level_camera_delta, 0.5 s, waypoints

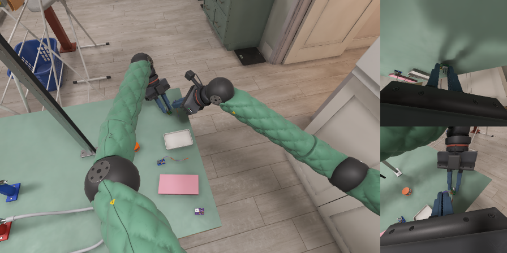R -46 584 498, -71 65 28, 38 0 93, 2. L -94 677 553, 42 80 -42, 70 0 71, 19. Camera 702, 1 83 56, 100 -2 0

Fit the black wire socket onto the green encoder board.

R477568530500524499498 L502506497499479498497
